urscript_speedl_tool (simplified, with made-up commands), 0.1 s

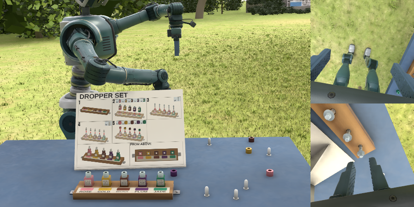R 51 518 1630, 24 96 -11, 43 0 90, 26. L 98 262 2006, 0 100 0, -8 0 -100, 110. Base. Camera 612, -1 25 97, 100 4 0

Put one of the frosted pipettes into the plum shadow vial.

right: speedl(in_tool([0.006, 0.000, 0.041, 0.00, 0.00, 0.00]), a=5)
right: rq_move(195)
left: speedl(in_tool([0.000, 0.000, 0.000, 0.00, 0.00, 0.00]), a=5)
left: rq_move(0)
set_base([0.000, 0.000, 0.00])
